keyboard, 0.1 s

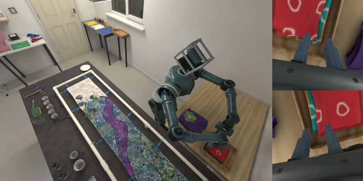R 644 924 239, 31 95 8, 66 -16 -73, 28. L 716 928 303, -10 95 -29, -67 15 72, 28. Base. Camera 1830, 3 76 64, 100 -3 0

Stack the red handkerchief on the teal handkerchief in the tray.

R> r11 w1 z3 L> a1 r11 w1 z3
